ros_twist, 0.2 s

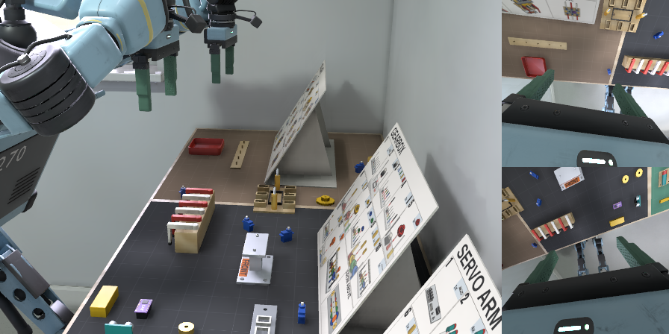R 430 -42 348, 0 0 -100, 0 -100 0, 110. L 409 437 293, 0 0 -100, 0 -100 0, 110. Base. Camera 839 -1014 600, -22 91 -35, 97 24 0

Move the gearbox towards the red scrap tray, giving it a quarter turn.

right_twist: {linear: {x: 0.000, y: 0.000, z: 0.000}, angular: {x: 0.00, y: 0.00, z: 0.00}}
right_gripper: {position: 0.110}
left_twist: {linear: {x: 0.000, y: 0.000, z: 0.000}, angular: {x: 0.00, y: 0.00, z: 0.00}}
left_gripper: {position: 0.110}
cmd_vel: {linear: {x: 0.147, y: -0.137}, angular: {z: 0.00}}
